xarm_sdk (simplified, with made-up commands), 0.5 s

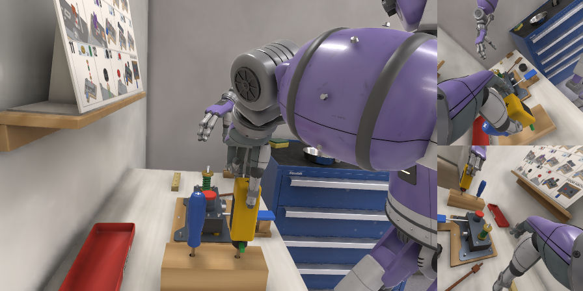R 429 -342 194, 15 15 -98, 71 67 21, 96, tips 15 -12 123, 24 106 124, 6 106 126, -10 40 66. L 426 80 210, 0 0 -100, 7 100 0, 59, tips 15 -10 125, 24 -84 126, 6 -84 125, -10 -40 66. Base. Camera 552 501 403, -16 -95 -26, -99 14 9
right.set_servo_cartesian([428.8, -342.0, 193.8, 168.0, -0.3, 133.2])
right.set_gripper_position(850)
right.move_thumb(14.8, -12.3, 123.0)
right.move_index(24.0, 105.9, 124.1)
right.move_middle(5.9, 106.0, 125.6)
right.move_ring(-9.7, 40.0, 65.7)
left.set_servo_cartesian([425.9, 80.4, 210.3, 179.9, 0.0, 176.2])
left.set_gripper_position(524)
left.move_thumb(15.0, -9.9, 124.8)
left.move_index(23.6, -84.0, 125.9)
left.move_middle(6.0, -84.1, 125.5)
left.move_ring(-9.9, -40.2, 65.6)
base.move(0.0, 0.0, 0.0)

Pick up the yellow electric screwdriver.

right.set_servo_cartesian([428.8, -342.1, 193.9, 168.0, -0.3, 133.2])
right.move_thumb(15.0, -12.4, 122.6)
right.move_index(24.1, 106.0, 124.1)
right.move_middle(5.8, 106.2, 125.5)
right.move_ring(-9.7, 40.2, 65.7)
left.set_servo_cartesian([426.0, 80.6, 199.2, 179.9, 0.2, 176.2])
left.set_gripper_position(466)
left.move_thumb(15.0, -13.2, 124.7)
left.move_index(23.6, -80.9, 125.9)
left.move_middle(6.0, -79.3, 125.4)
left.move_ring(-9.9, -40.2, 66.6)
